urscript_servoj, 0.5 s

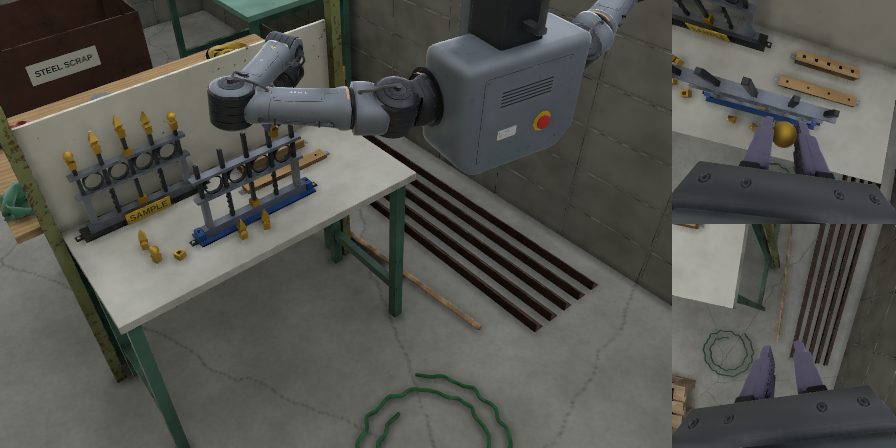R joints 123 70 -115 117 -76 9 -75, 460 -347 374, 22 14 -97, 54 -84 0, 27. L joints 108 70 -107 122 -76 -21 -24, 488 373 333, 45 13 -88, 27 -96 0, 29. Torso joints 469. Base. Camera -948 843 1260, 68 -31 -66, -45 -89 -5
servoj([2.1523, 1.2209, -2.0089, 2.0417, -1.3294, 0.1586, -1.3124]) # right
rq_move(183) # right
servoj([1.8806, 1.2242, -1.8621, 2.1379, -1.3249, -0.3604, -0.4248]) # left
rq_move(177) # left
set_torso([0.469])
set_base([0.000, 0.000, 0.0000])

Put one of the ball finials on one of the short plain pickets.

servoj([2.1517, 1.2219, -2.0089, 2.0447, -1.3284, 0.1585, -1.3102]) # right
servoj([1.8075, 0.9489, -1.8265, 1.9403, -1.2667, -0.3396, -0.4394]) # left
rq_move(255) # left
set_base([0.000, 0.000, 0.0001])
